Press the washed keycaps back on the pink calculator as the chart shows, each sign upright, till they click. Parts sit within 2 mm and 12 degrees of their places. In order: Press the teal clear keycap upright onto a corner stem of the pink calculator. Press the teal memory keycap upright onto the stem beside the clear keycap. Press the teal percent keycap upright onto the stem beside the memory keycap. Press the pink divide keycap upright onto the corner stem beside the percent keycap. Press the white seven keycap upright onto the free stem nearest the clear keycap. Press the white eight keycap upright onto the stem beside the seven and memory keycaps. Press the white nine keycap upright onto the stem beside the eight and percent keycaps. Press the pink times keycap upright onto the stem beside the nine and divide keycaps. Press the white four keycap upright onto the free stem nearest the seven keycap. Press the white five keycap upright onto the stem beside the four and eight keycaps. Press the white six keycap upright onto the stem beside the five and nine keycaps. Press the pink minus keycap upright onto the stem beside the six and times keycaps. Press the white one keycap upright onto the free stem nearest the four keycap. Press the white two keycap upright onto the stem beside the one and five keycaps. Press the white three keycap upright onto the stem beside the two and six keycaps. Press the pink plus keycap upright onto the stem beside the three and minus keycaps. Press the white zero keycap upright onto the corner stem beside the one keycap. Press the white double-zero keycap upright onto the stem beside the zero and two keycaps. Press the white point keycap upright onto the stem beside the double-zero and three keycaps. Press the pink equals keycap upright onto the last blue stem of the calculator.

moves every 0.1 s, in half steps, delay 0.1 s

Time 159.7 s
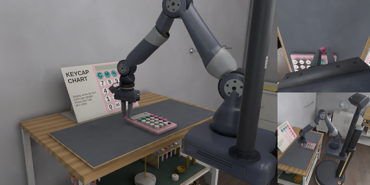C515 R492605519500600500420500560020e541478492

R627502510499578498500
R627504510499578498500
R622504511500576500500
R605502508500566500500
R588502506501554497500
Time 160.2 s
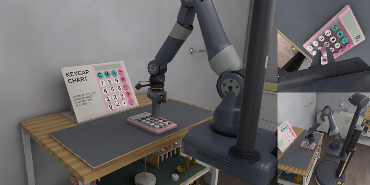C515 R525605522499600500480500598020e557471494

R562504505501538497500
R537502505500522500500
R517500502499510498500
hold
hold
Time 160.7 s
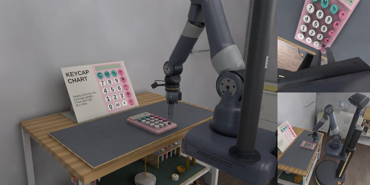C515 R537606523500600500505500600020e561470495

hold
hold
R500500500
R500502500
hold
hold
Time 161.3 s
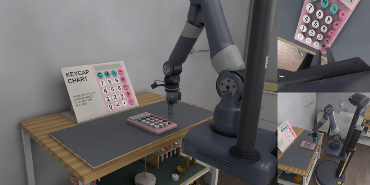C515 R537606523501600500505500600020e560470496

hold
R501508502
R499518503
R498522501501498502500
R500520500
R502516499
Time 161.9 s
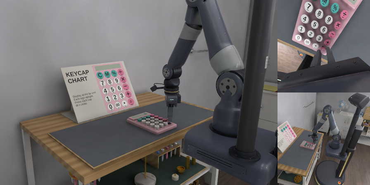C515 R537610523500600500504500600020e557473499

R502514499
R500516500
R501518502
R499516503
hold
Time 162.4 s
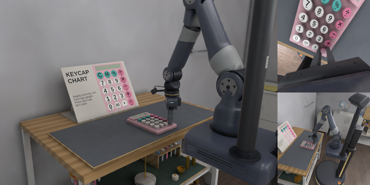C515 R537613523500600500504500600020e556474501

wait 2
R501506502
R501502502500500500510
R501500502500500500506
hold
R500500500
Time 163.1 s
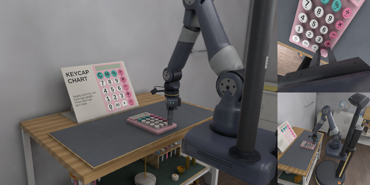C515 R537613523500600500504500600026e556474501

R500498500
R502484499
R502470499500500500504
R504460500
R510456501
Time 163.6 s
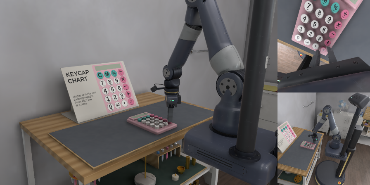C515 R537608523500600500504500600030e559471497

R527452503
R542450506
R559452511
R571458513
R581462515
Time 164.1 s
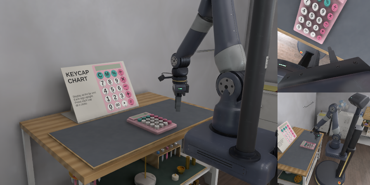C515 R549595525499600500504500600030e573464487

R588466515
R584472516
R573480512
R553486510501500497500
R535492506
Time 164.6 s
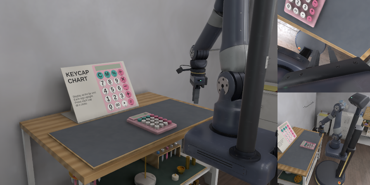C515 R568588529499600500504500600030e582462480

R516496505
hold
R500500500
hold
hold
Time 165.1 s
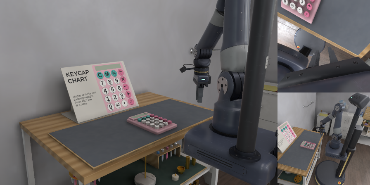C515 R571587529500600500504500600030e584461479

hold
hold
hold
hold
hold
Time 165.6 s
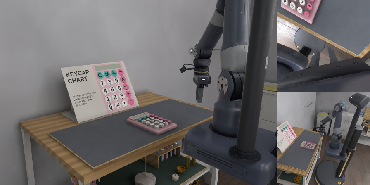C515 R571587529500600500504500600030e584461479

hold
hold
hold
hold
hold
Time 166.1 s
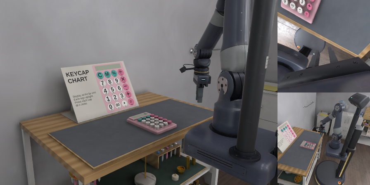C515 R571587529500600500504500600030e584461479

done
